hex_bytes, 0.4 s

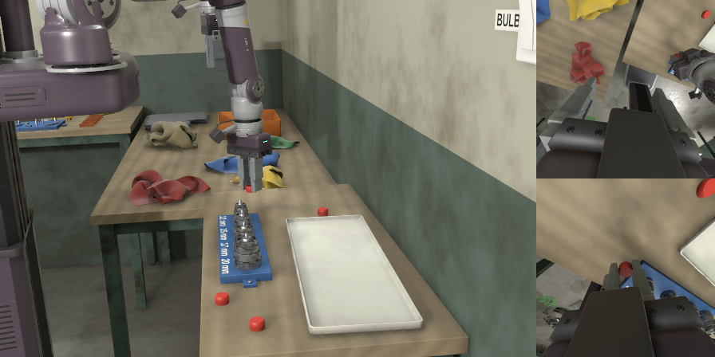R -55 401 1330, 0 100 0, 78 0 -63, 23. L -134 141 1512, 0 100 0, 27 0 -96, 94. Base. Camera 473, -1 28 96, 100 4 0

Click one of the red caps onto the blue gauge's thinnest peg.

56093073D800800800E11800800800800800800000800800800
